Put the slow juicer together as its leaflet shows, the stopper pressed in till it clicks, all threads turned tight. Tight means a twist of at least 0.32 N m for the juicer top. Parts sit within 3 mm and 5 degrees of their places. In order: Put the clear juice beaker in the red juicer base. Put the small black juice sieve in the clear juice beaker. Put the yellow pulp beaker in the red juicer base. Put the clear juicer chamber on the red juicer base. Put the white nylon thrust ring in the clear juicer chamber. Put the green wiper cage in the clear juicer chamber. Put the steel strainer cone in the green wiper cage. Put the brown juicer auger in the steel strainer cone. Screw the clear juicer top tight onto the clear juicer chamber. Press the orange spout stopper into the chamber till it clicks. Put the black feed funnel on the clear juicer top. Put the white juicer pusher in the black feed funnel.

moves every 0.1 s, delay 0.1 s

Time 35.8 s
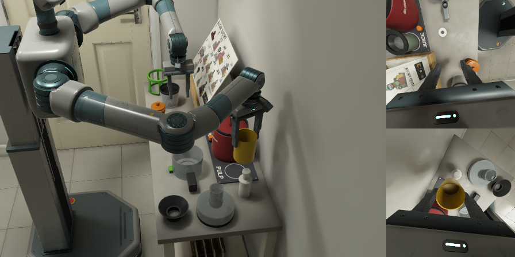C539 R546757547500600499410500457083e487695486 L479771641501600500401501484064e448678716

R488557540501516500500 L461511537500498501500e466506533
R491560529501512500500 L472508529
R493557520500509500500 L481505520
R495545512 L489503511
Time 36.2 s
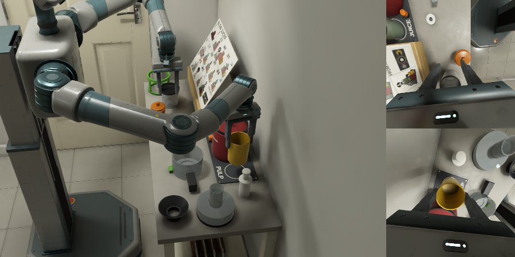C539 R543775559499600500404499471083e488705494 L470774651500600500402500482064e439679726

R497533506 L494501505
R499520502
R499513500
hold
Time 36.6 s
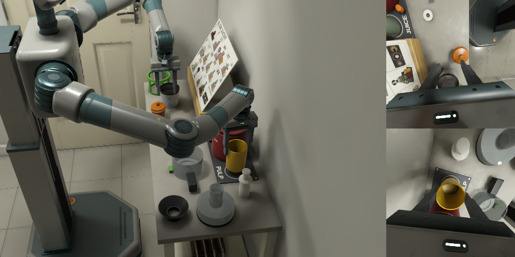C539 R543784560500600500404500473083e487709495 L468775653500600500402500482064e437679727

hold
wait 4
R499499499 L499499499
R499499498 L500499498
hold
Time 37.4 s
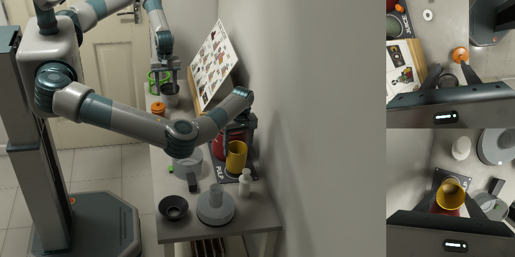C539 R543784560500600500404500473083e487710495 L468775653500600500402500482064e437679727

hold
hold
hold
R499502499
R499505499
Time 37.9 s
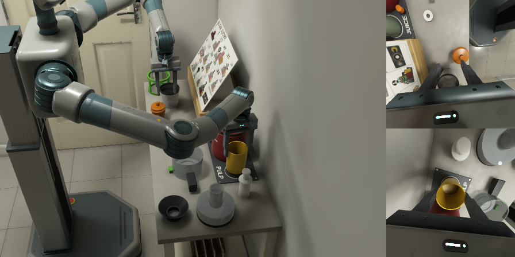C539 R543784560500600500404500473083e487710495 L469775652500600500402500482064e438679726

R499508499
R499510500
R499510500
R499509500
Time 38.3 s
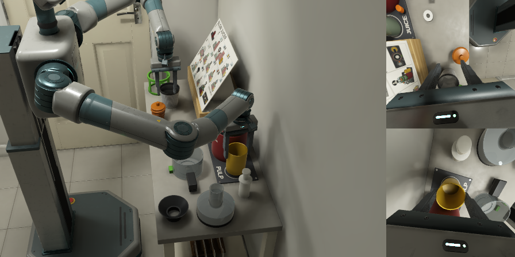C539 R543787560500600500404500473083e487712496 L469775652500600500402500482064e438679726

hold
R499502499
hold
hold
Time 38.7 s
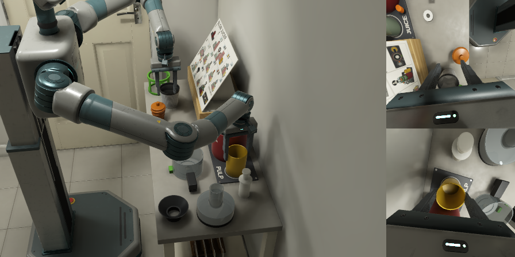C539 R543789560500600500404500473083e487712496 L469775652500600500402500482064e438679726

R499499499500500500523
hold
hold
hold
hold
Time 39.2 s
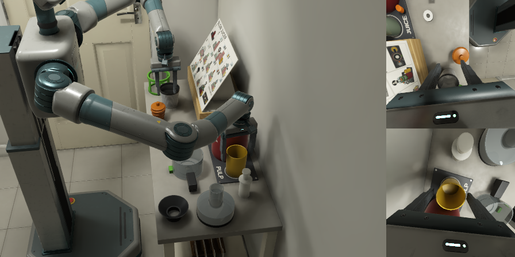C539 R543789560500600500404500473106e487712496 L469775652500600500402500482064e438679726

R499495500
R499489500
R499478500
R498469499
R493465499
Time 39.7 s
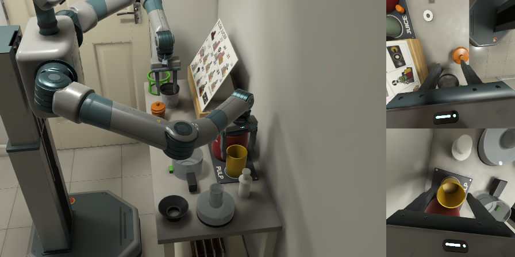C539 R543784560500600500404500473106e487710495 L469775652500600500402500482064e438679726

R486468500
R472474500
R457482500
R443490500
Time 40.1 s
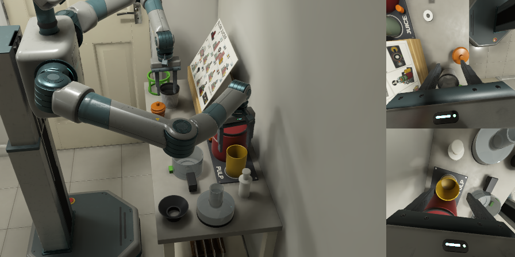C539 R536776560500600500404500473106e486706490 L469775652499600500402500482064e438679726

R433495500500500500475
R428499500
R426501500500500501469
R426502501e490506480
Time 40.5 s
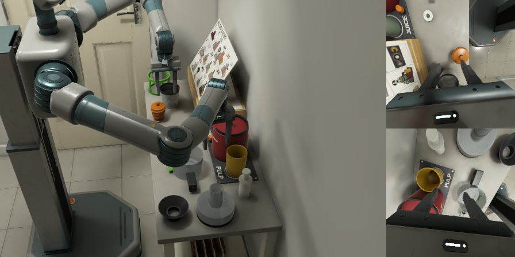C539 R516775560501600500404501473057e483708482 L469775652500600500402500482064e438679726

R426502501500500501477e491507483
R426503500e492507486
R427505500e493511491
R434508500e494513494
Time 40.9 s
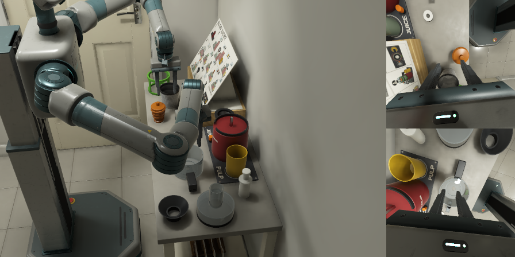C539 R494776561501600500404501473034e480710477 L469775652499600500402500482064e438679726

R443511501e496513498
R460514501
R474515500
R487513500
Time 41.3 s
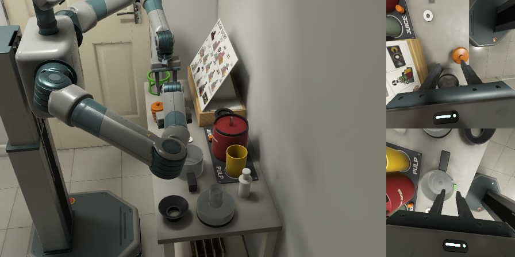C539 R479780561501600500404500473034e479713476 L469775652500600500402500482064e438679726

R494510500
hold
hold
hold
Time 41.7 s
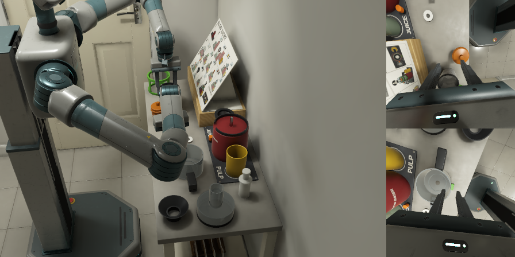C539 R478783561500600500404500473034e478715476 L469775652500600500402500482064e438679726

hold
R499504499
R499510498
R499521497
R499530497
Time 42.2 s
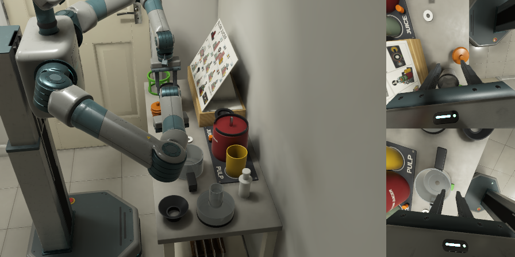C539 R478785561500600500404500473034e478717476 L469775652500600500402500482064e438679726

R499535498
R500535499
R499529500
R499521499
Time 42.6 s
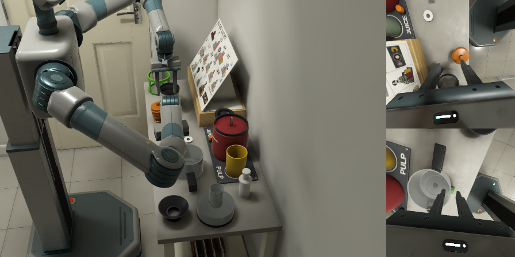C539 R478796560500600499404500473034e475723476 L469775652500600500402500482064e438679726

R499512500
hold
hold
hold
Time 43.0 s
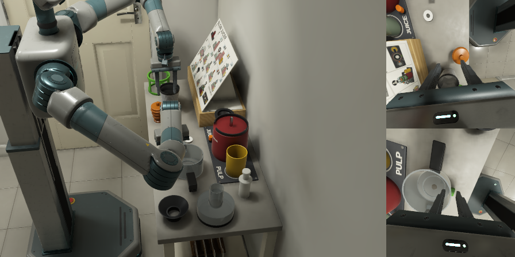C539 R478799560500600500404500473034e475724476 L469775652500600500402500482064e438679726

hold
R499499499500500500466
hold
hold
hold
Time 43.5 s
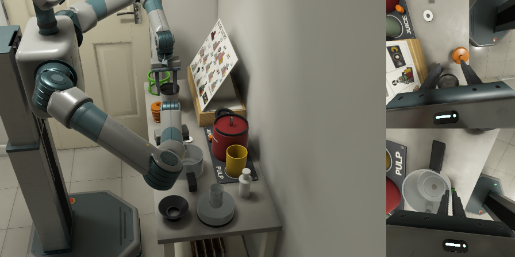C539 R478799560500600500404500473003e475724476 L469775652500600500402500482064e438679726

hold
R499494500
R499487500
R502474501
R505461503
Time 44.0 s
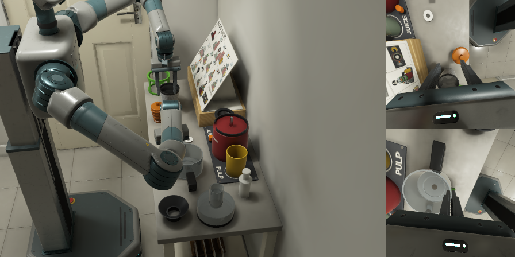C539 R478797560499600500404499473004e475723476 L469775652499600500402500482064e438679726

R509446506
R513435509
R517428511e518458511
R520426512500501499500e518455513
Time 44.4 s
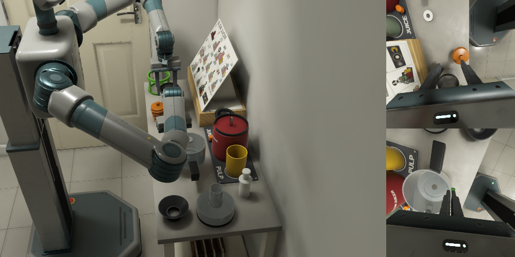C539 R482779562499600500404499473004e479714478 L469775652500600500402500482064e438679726

R523426514e517456515
R527428517e517457521
R533435521e516462524
R541443525500501499500e516465530
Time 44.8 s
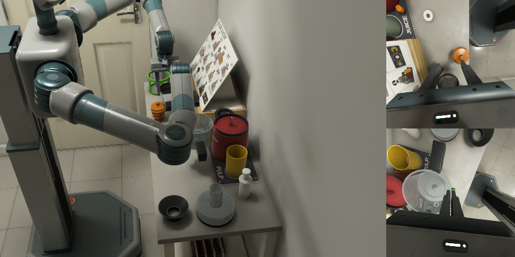C539 R490757567499600500403499474004e485700483 L469775652499600500402500482064e438680726

R549453530e516471537
R555463533e515475540
R559471535
R559478535501501498500
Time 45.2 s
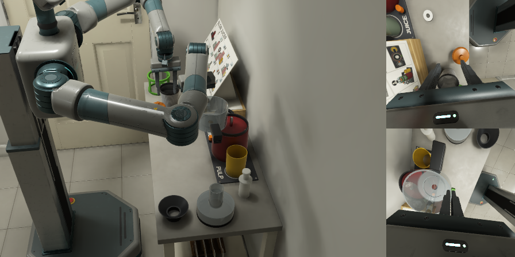C539 R506745577498600500403498475004e490692495 L469775653500600500402500482064e438680726

R553489531
R544499526
R530508517500501498500
R517513509
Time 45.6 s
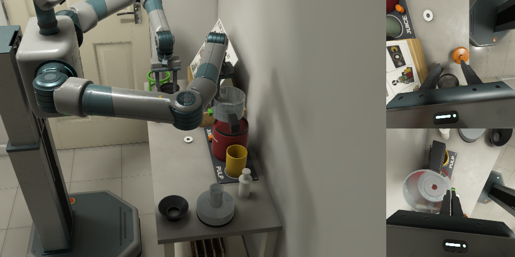C539 R521743586499600500403499475004e492689507 L469775653500600500402500482064e438679726

R507513503
R502510500
hold
R499502499
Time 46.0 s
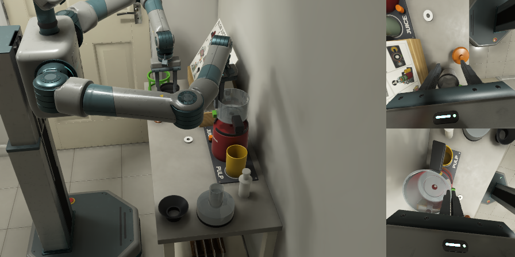C539 R523747587500600500403499476004e493691508 L469775652500600500402500482064e438679726

hold
hold
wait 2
R499501500
R500505500
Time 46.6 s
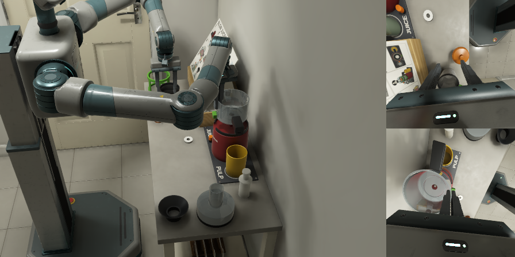C539 R523747587500600500403500476004e493692508 L469775653500600500402500482064e438679726

R500513500
R500520500
R499525500
R499525499
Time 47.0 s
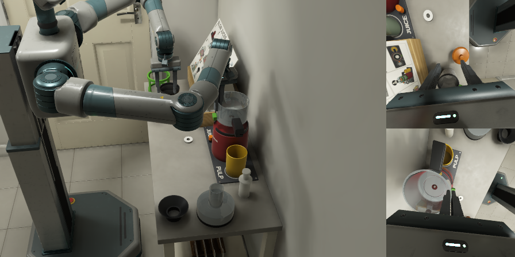C539 R523752587499600500403499476004e492695508 L469775653500600500402500482064e438679726

R499522499
R499517499
R499512499
R499509499
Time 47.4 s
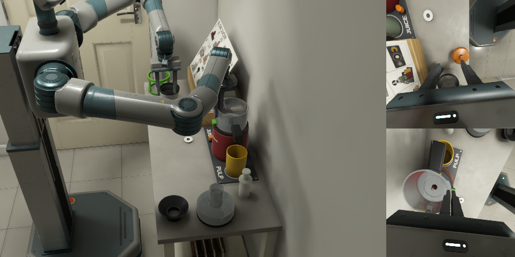C539 R523759587499600500403499476004e492699508 L469775653500600500402500482064e438679726

R499506499
hold
hold
hold
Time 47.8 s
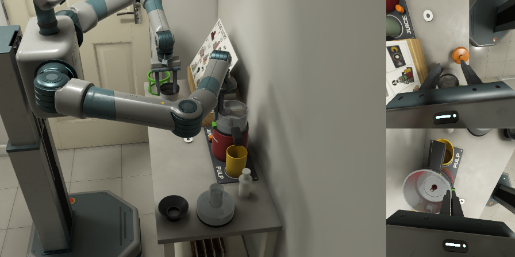C539 R524762587500600500403500476004e492700508 L469775653500600500402500482064e438679726

hold
hold
R499500499500500500522
hold
hold
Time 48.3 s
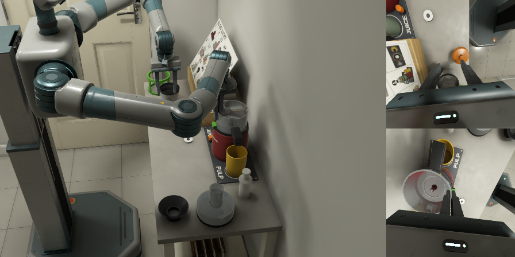C539 R524762587500600500403500476026e492700508 L469775653500600500402500482064e438679726

hold
R499496500 L500500497
R499491500 L502501493500499499500
R499481499 L507504485
R499469499 L514508476500498500500
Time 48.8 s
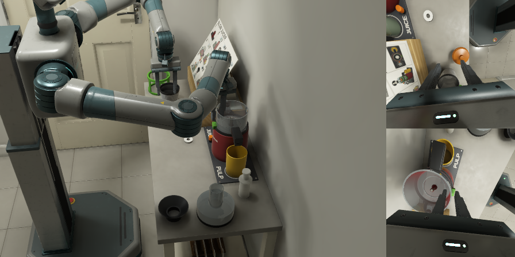C539 R524761587500600500403500476026e492699508 L469775652500600500402500482064e439680725

R498462496 L521513464500498500500
R499461491 L527518454500497500500e544511456
R498469479 L531522446500497500500
R498480464 L533526442500497500500
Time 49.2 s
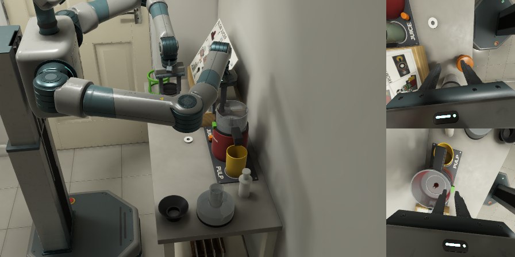C539 R523750586500600500403500476026e492692507 L476779641499600500402500479064e451683714

R497492448 L534529441500496499500
R496503435 L534531441
R495510428500499500511 L532532445500497499500
R495514425 L528533452500497499500
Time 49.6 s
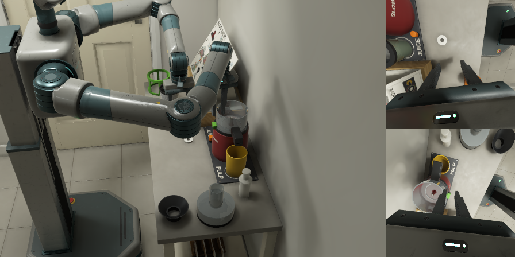C539 R523748571500600500403500476026e488693491 L486789623499600501403499476064e464691696

R495517424500499501528 L521532463
R495518425500499501500 L513528476
R495519425500499501517 L507521487499499499500e506516483
R496518425 L502515495e503508491
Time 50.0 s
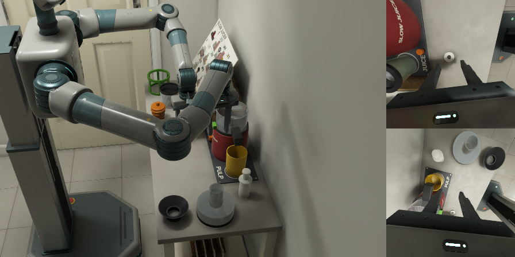C539 R522753547500600500403500475068e479696471 L493798612499600501404499473064e468698685

R495519425499499500507 L501509499e501505496
R495520425
R495521429
R496523436
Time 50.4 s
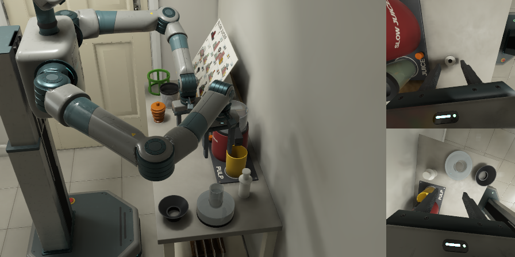C539 R520760524500600500404500474078e467698455 L493802611500600500404500473064e468699684

R497523449500499500500
R497523465
R498519480
R498514491
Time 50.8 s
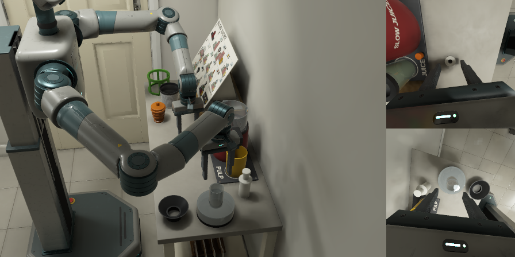C539 R520767508500600501404500473078e459700447 L494802611500600500404500473064e468699684

R499508497
R499504500
hold
hold
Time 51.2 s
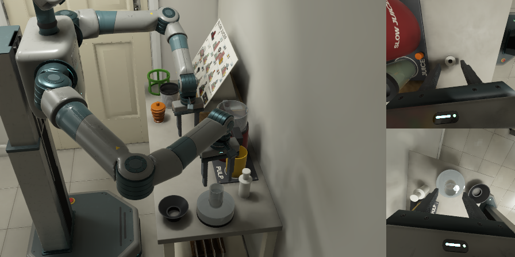C539 R520770507500600500404500473078e459701447 L494802611500600500404500473064e468699684

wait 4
R499498502 L499499502
R499498503
hold
hold
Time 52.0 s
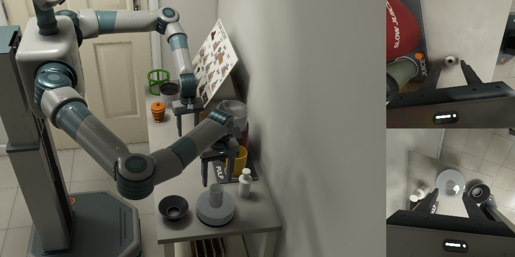C539 R520770507500600500404500473078e459701447 L494802611500600500404500473064e468699685

hold
hold
L499504500
L499509500
L499517499
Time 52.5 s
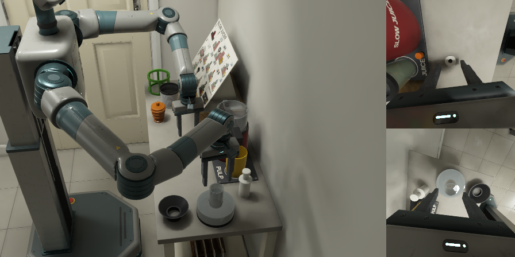C539 R520770507500600500404500473078e459701447 L494803611500600500404500473064e468700684

L499522499
L499522500
L499518500
L499511501
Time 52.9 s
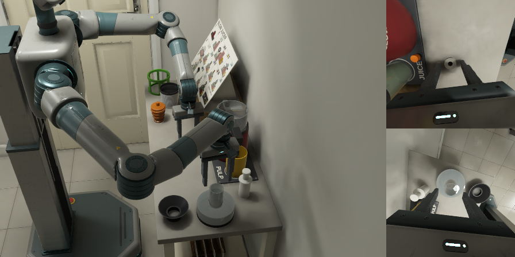C539 R520770507500600500404500473078e459701447 L493809611499600500404500473064e468705683

hold
hold
hold
hold
L499499500500500500460
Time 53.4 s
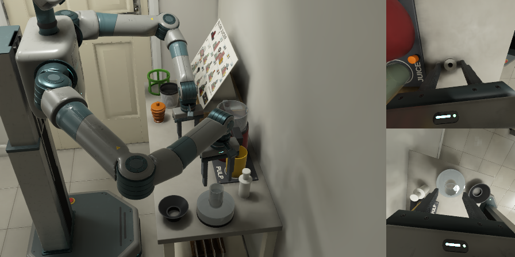C539 R520770507500600500404500473078e459701447 L494811611500600500404500473064e468705683

L499499500500500500460
L499499500500500500460
L499499501500500500490
L499497501500500500490
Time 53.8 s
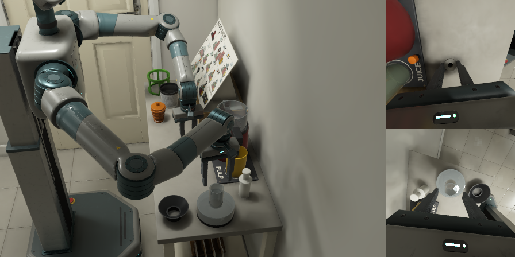C539 R520770507500600500404500473078e459701447 L494811611500600500404500473039e468706682

L499492501500500500490
L500483500
L502471499
L506457497500498500500
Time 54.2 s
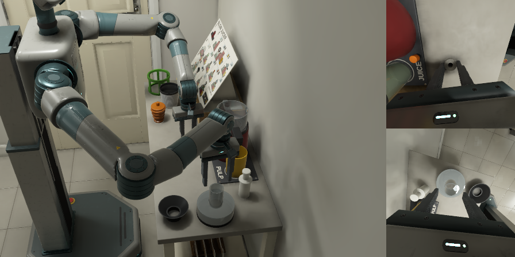C539 R520770507500600500404500473078e459701447 L494807610500600500404500473039e468703683

L511445495500497500500
L515436493500496500500e505462497
Re501500501 L519432492500496500500e505458494
L522430491500495500500
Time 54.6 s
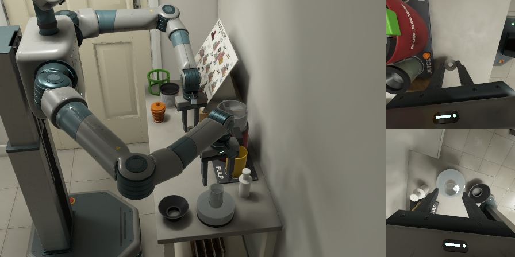C539 R520770507500600500404500473078e459701447 L498789609500600500405500470039e469692683

L523429491500495500500
L523429490500494500500
L524429490500494500500
L528432488500494500500
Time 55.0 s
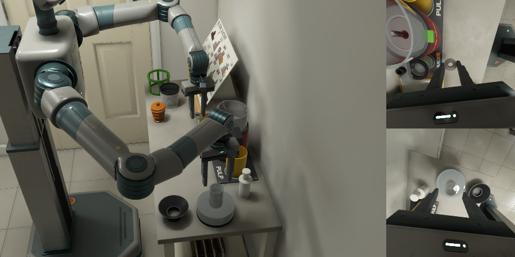C539 R520770507500600500404500473078e459701447 L506768605500600500407500464039e470680680

L534436485500493500500
L542447482500490500500
L551460478500488499500
L557477476500487499500
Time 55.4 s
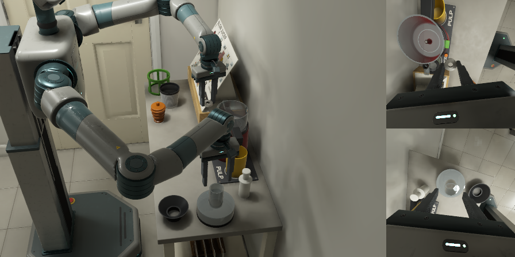C539 R520770507500600500404500473078e459701447 L518750600499600500411499455039e472672671

L558493475500487499500
L551510478500488499500
L539523483500491499500
L525529490500494498500
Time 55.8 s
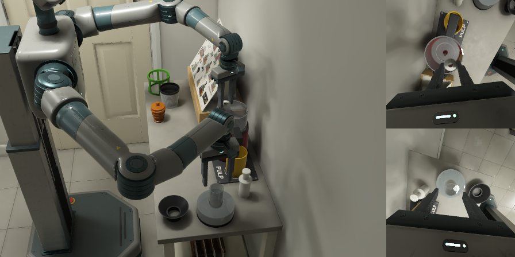C539 R520770507500600500404500473078e459701447 L535750592498600500417499444039e476675654

L513529496
L505523500
L501516501
L500509501
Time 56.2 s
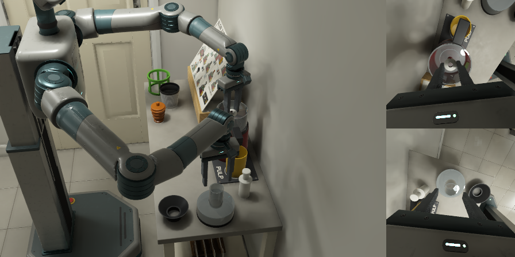C539 R520770507500600500404500473078e459701447 L538758591500600500419500442039e477680650

hold
hold
L498500501
hold
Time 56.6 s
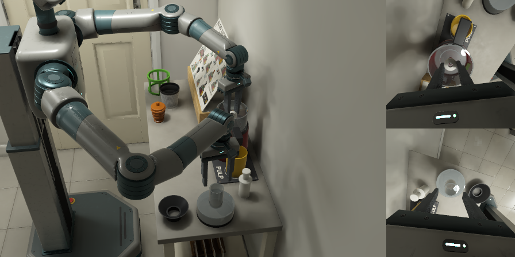C539 R520770507500600500404500473078e459701447 L539760591500600500419500442039e477681650

hold
hold
L498502501
L498505502
L498509502
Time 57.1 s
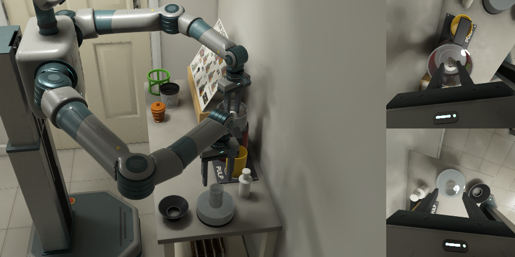C539 R520770507500600500404500473078e459701447 L538760591500600500419500442039e477682650

L498511502
L498515501
L498518501
L498521501
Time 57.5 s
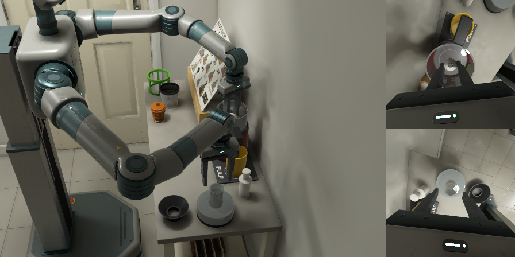C539 R520770507500600500404500473078e459701447 L538764591500600500419500442039e477684650

L499521501
L499518501
L499514501
hold
